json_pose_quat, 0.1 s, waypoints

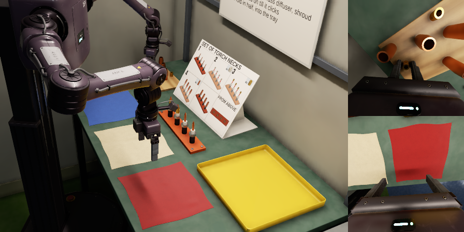R 400 -242 161, 0 0 -100, 49 -87 0, 110. L 301 634 26, 0 0 -100, -10 -99 0, 27. Base. Camera 550 -1287 970, -5 84 -54, 100 8 3
{"right": {"position": [0.400, -0.242, 0.161], "rotation": [0.000, -0.968, -0.251, 0.000], "gripper": 0.110}, "left": {"position": [0.301, 0.634, 0.026], "rotation": [0.002, 0.999, -0.051, -0.001], "gripper": 0.027}, "base": [0.000, 0.000, 0.000]}

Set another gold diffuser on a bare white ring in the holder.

{"right": {"position": [0.400, -0.243, 0.161]}, "left": {"position": [0.301, 0.635, 0.024], "rotation": [0.001, 0.999, -0.054, -0.002]}, "base": [0.001, 0.000, -0.001]}
